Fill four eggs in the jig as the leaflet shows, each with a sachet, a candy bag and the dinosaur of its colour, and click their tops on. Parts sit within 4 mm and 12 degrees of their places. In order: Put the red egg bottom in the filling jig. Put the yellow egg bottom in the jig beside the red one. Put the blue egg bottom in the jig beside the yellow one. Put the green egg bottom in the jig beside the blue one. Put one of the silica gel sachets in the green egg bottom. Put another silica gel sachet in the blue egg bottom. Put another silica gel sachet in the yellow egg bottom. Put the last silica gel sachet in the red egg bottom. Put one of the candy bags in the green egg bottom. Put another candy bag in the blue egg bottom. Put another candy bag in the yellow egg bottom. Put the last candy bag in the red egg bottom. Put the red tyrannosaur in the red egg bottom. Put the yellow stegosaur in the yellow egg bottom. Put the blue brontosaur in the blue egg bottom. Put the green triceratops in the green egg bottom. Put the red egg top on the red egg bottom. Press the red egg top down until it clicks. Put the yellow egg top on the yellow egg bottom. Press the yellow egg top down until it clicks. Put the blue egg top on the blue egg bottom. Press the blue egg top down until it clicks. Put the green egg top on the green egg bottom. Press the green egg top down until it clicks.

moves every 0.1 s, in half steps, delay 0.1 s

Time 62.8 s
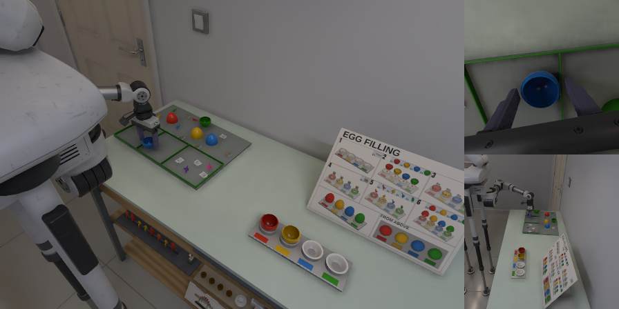C540 R422682473500600500414500551069e347608424

hold
R500500500500500500479
hold
hold
hold
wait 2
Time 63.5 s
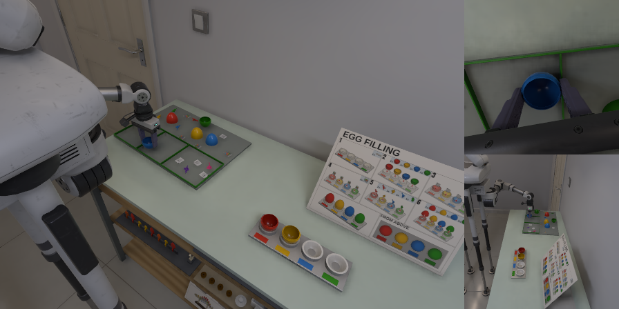C540 R422682472500600500414500551053e347608424

hold
hold
R500480500
R501458499
R506426497500502500500
